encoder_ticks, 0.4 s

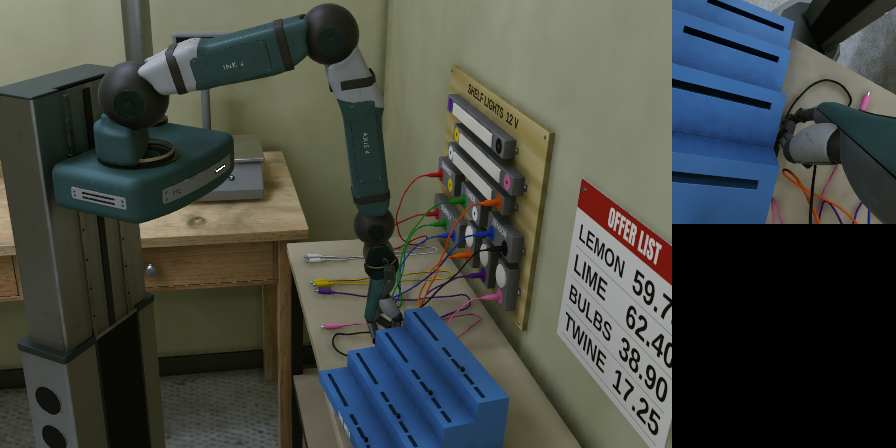R joints -29 66 106 -3 -164, 500 217 59, 72 21 -66, -66 -11 -75, 0, tips 33 78 94, 29 109 122, 5 41 64. Torso joints 901. Base. Camera 879 -1002 854, -37 83 -41, 91 41 2
1718,2798,3249,2011,181,0,33,78,94,29,109,122,5,41,64,901,0,0,2048

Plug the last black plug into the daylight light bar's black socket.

1718,2792,3297,1961,195,0,33,78,95,30,111,121,5,41,64,901,0,0,2048
